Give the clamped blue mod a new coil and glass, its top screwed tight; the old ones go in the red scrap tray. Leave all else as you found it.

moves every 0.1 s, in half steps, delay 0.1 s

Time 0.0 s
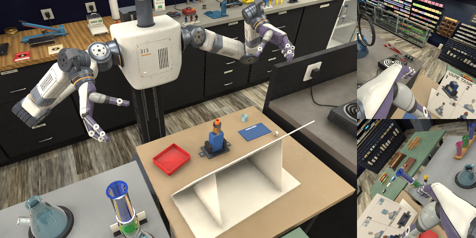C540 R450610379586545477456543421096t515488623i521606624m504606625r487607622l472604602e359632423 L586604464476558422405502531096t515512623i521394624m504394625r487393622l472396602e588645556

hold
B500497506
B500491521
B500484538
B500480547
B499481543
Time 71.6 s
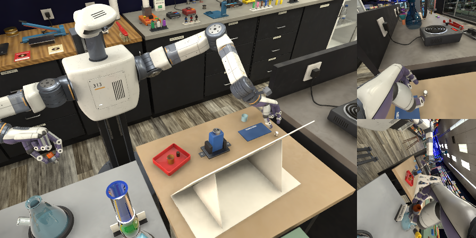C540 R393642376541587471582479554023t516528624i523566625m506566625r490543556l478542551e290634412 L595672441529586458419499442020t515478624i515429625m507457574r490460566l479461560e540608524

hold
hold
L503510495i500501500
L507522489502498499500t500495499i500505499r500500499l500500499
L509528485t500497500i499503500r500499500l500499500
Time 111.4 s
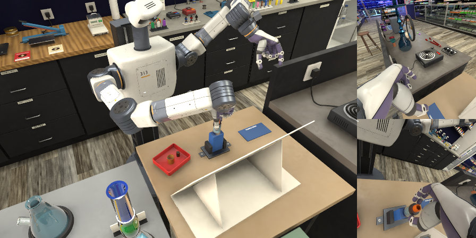C540 R530649419500600500524500597035t515522624i524572626m506572625r490541566l478539560e453627405 L585613463513587452403500474048t516496624i515411625m506457574r490460566l479461560e567584561

hold
hold
R503502500
hold
hold
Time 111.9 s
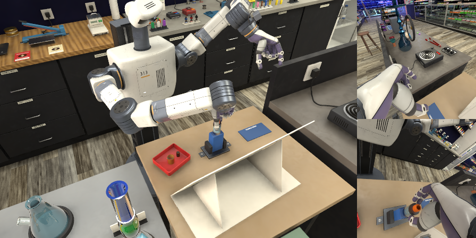C540 R530649419500600499524501597035t515522624i524572626m506572625r490541566l478539560e453627405 L585613463513587452403500474048t516496624i515411625m506457574r490460566l479461560e567584561

hold
R499500498t500505500i500494500m500495500
hold
R497500500500502500500i500493500m500495500
R497500500500506500500t500499500m500495500
R497500500500518500500t501505499i500497499m500498499l501501499
R500500500500536500500t502511497i499495498m500496498r500500497l501501498e464498481
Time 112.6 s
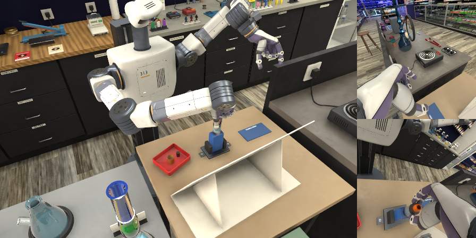C540 R530649419500600499526501597026t514525624i524566626m506567625r490541566l478539560e452627404 L585613463513587452403500474048t516496624i515411625m506457574r490460566l479461560e567584561

R499500498500568500500t502517496i499493498m500495498l501500497
R499500498500596500500t502515496m500495498r500500497l501500497
R499500498502606499500t502513497r500500497e412478468
R500500500500608497500t502513497i499491498m499493498r500500497l500500498
R500498500499604498500l500500498
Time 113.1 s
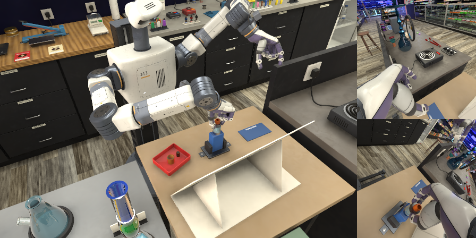C540 R530650419499600500579501561023t515528624i524566626m507566625r490540562l479539556e436625397 L585613463513587452403500474048t516496624i515411625m506457574r490460566l479461560e567584561

R500500500499602498500r500500497l500500498
R500500500499602498500l500501498
R500500500500602500500
R500500500500604500500r500501498l500501498e527432530
R500500500500610500500
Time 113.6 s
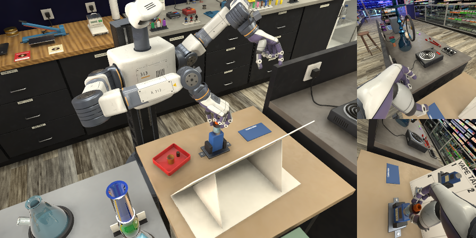C540 R530650419499600500597501474022t515528624i525565626m506566625r490540559l479540553e428611399 L585613463513587452403500474048t516496624i515411625m506457574r490460566l479461560e567584561

R500500500500614500500
R500500500498616501500i498491497r500501499l500501499e580452556
R499500498498614501500
R499500498498612501500t500513497m501495498r499501499
R499500498498614501500e586490564
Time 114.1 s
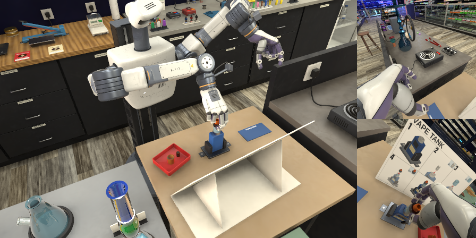C540 R530650419500600500530500405022t515528624i524565626m506565625r490542557l478541551e445597411 L585613463513587452403500474048t516496624i515411625m506457574r490460566l479461560e567584561

R499500498498614501500
R498498501497592500500
R498498501498548501500
R497498500500514500500
Rt502513496i498493498r500501499
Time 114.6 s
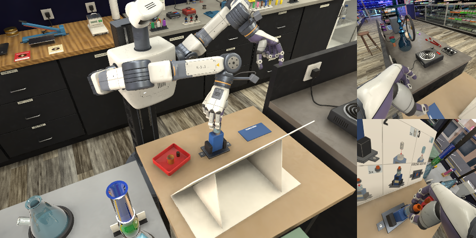C540 R530650419499600500450499414023t514527624i524565625m507566625r490542556l478542551e463599423 L585614463513587452403500474048t516496624i515411625m506457574r490460566l479461560e567584561

hold
R498500501500500500500
hold
R498498501
hold
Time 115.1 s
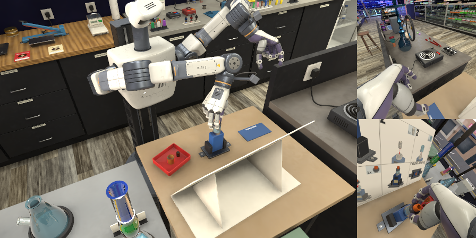C540 R530650419500600500448500414023t514527624i524565625m507566625r490543556l478542551e463599423 L585613463513587452403500474048t516496624i515411625m506457574r490460566l479461560e567584561

Rt501508498i499495499m500497499
R497498500500496500500t500502500i500499500m500499500
R497498500500494500500t500498500i500502500m500502500
Rt500497500i500504500m500504500
R500500500500490500500t499496500i500505500m500505500
R500500500500474500500m500504500
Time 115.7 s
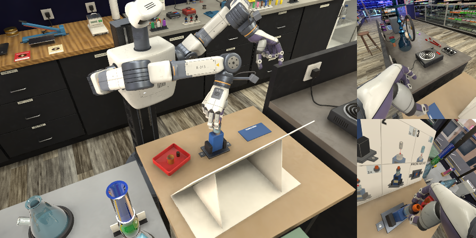C540 R530649419499600500451500413029t515524624i524568626m507568625r490543556l478542551e462599423 L585613463513587452403500474048t516496624i515411625m506457574r490460566l479461560e567584561

R500500500500452500500t500498500i500504500r500499501l500499501e468486480
R500500500500422500500i500502500m500502500r500499502l501498503e443466474
R500500500502400499500r500498506l501498505
R498498501502390499500r500499504
R499500498502388499500
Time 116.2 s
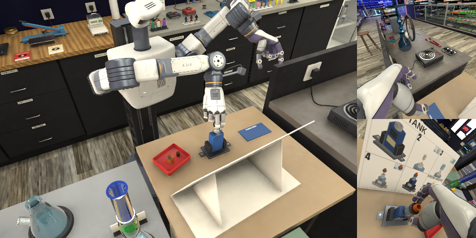C540 R530649419499600500511500401035t515522624i524572626m507572625r490541560l479539555e452594417 L585613463513586452403500474048t516496624i515411625m506457574r490460566l479461560e567584561

R499500498500388500500r500498503l500500502
R500502500500386500500m499500500r500498503e419546442
R500500500502388499500r500499503l500500502
R500500500502394499500l500500502
R500500497502398499500r500501501
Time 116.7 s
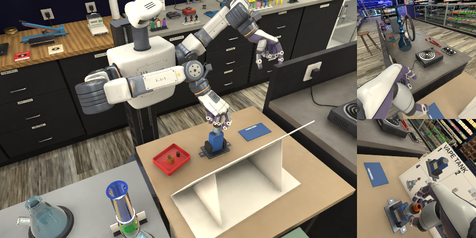C540 R530649419499600499590501456035t515522624i524572626m506572625r490539564l478539558e431603402 L585613463513587452403500474048t516496624i515411625m506457574r490460566l479461560e567584561

R500500497503400500500r500501501
R502500499503402500500r500501501l501500501e506550488
R502502499503402500500
R502500499502400499500r500500501
R502502499502394499500e567544513
